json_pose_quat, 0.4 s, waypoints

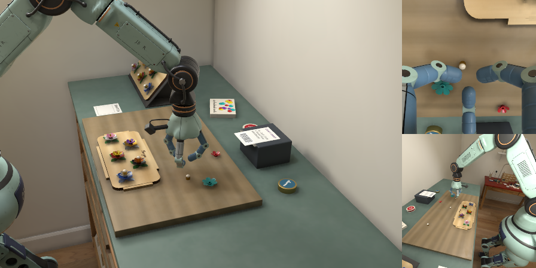R 493 -184 73, -1 1 -100, 51 86 1, 21, tips 0 -18 132, 16 10 132, -16 9 132. Base. Camera 172 -1209 761, 30 82 -49, 94 -33 1
{"arm": {"position": [0.493, -0.184, 0.073], "rotation": [0.005, -0.263, -0.965, -0.004], "gripper": 0.021, "thumb": [0.000, -0.018, 0.132], "index": [0.016, 0.010, 0.132], "middle": [-0.016, 0.009, 0.132]}, "base": [0.000, 0.000, 0.000]}

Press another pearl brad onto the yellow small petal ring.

{"arm": {"position": [0.503, -0.193, 0.059], "rotation": [0.002, -0.263, -0.965, -0.005], "gripper": 0.020, "thumb": [0.000, -0.019, 0.132], "middle": [-0.017, 0.009, 0.132]}, "base": [-0.001, 0.000, 0.000]}
